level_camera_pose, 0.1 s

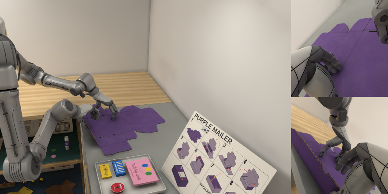R -267 752 1283, 20 93 31, 51 -36 78, 48, tips 13 17 134, 25 81 135, 7 81 135, -11 82 131. L -205 799 1420, -1 100 1, -100 -1 8, 70, tips 12 -9 134, 25 -95 135, 7 -95 135, -11 -94 131. Base. Camera 817, 1 43 91, 100 -3 0
R433688571520593531551464578048t500500500i500500500m500500500r500500500 L449700605499600501400499508070t500500500i500500500m500500500r500500500 B500500500

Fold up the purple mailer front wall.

R440688574518595525555470578030t502512499i500499500m500499500 L448702605497600500400497509074t499503500i501500500m500498501r500499500
